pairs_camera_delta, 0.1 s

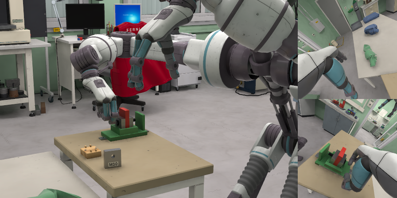R -150 86 1648, 5 96 27, 48 21 -85, 19, tips 24 31 133, 25 86 136, 9 55 93. L 16 -53 1077, 0 97 24, 67 -18 72, 119, tips 22 14 152, 30 -130 154, 6 -130 154. Camera 524, 0 -97 -24

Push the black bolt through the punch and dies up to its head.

R: position x=-15 y=-24 z=-16 rotation rx=+0.0 ry=-0.1 rz=+0.0 grip=+1 thumb thumb_x=+0 thumb_y=+0 thumb_z=+0 index index_x=+0 index_y=+0 index_z=+0 middle middle_x=+0 middle_y=-1 middle_z=-1 | L: position x=+0 y=+1 z=+0
